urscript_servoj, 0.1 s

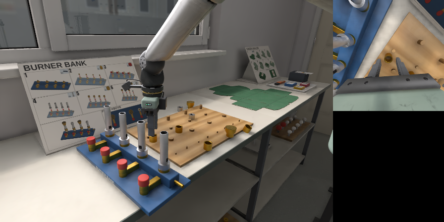R joints 28 59 -27 82 33 47 142, 465 -431 55, 1 0 -100, -50 -87 0, 42. Torso joints 544. Base. Camera 655 156 358, -35 -86 -36, -93 37 1
servoj([0.4905, 1.0283, -0.4799, 1.4387, 0.5817, 0.8126, 2.4855])
rq_move(157)
set_torso([0.544])
set_base([0.000, 0.000, 0.0000])

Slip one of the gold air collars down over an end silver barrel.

servoj([0.4926, 1.0378, -0.4768, 1.4353, 0.5849, 0.8067, 2.4840])
set_base([0.000, 0.000, 0.0001])
